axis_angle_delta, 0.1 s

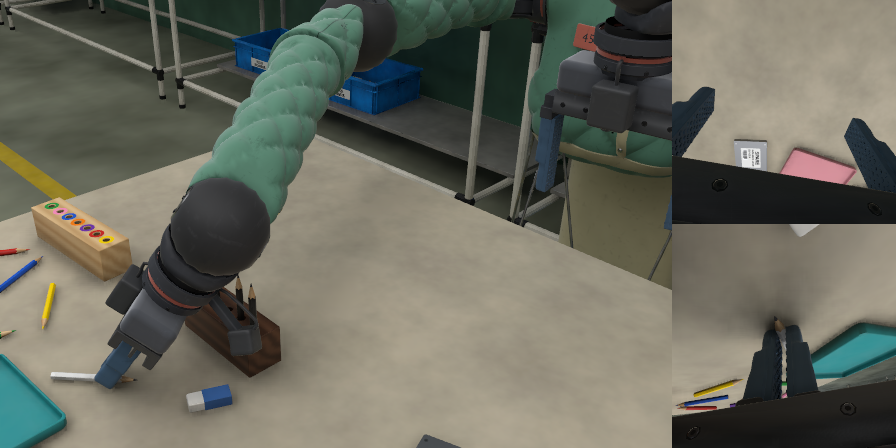R 1154 -113 16, 36 -47 -81, 83 56 4, 6. L 837 242 202, 0 0 -100, 0 100 0, 110. Camera 1471 432 512, -68 -55 -49, -63 78 0

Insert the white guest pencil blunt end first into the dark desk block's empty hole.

right position: 0.0 0.0 -0.3; rotation: 0.36 0.92 -0.15 0.2; gripper: 0.5
left position: 0.0 0.0 0.0; rotation: 0.77 -0.64 0.00 0.1
